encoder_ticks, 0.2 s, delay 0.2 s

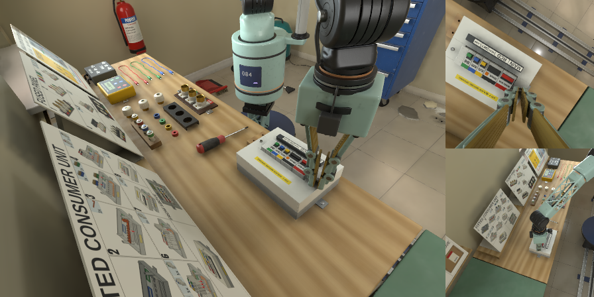R joints -29 51 71 0 58 32, 873 461 92, 1 1 -100, 5 100 1, 8. Torso joints 41. Base. Camera 1275 465 534, -63 -39 -67, -44 89 -10
1722,2630,2853,2050,2703,2408,8,41,0,0,2048

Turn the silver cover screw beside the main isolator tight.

1720,2630,2852,2044,2710,2579,13,41,0,0,2048
